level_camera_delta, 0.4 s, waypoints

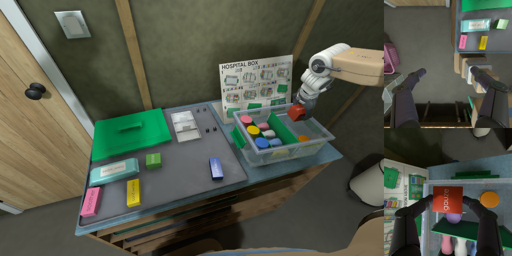R 487 463 557, 35 87 36, 20 30 -93, 54, tips 0 -35 146, 0 35 147. L -440 217 143, 0 100 0, 95 0 31, 91, tips 0 54 146, 0 -53 147. Base. Head -18 46. Camera 601, 0 72 69, 100 0 0

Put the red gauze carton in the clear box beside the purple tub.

R500567500500500500485t500509498i500485497 L500500500500500500501t500501500i500500500 B500500500 E500500
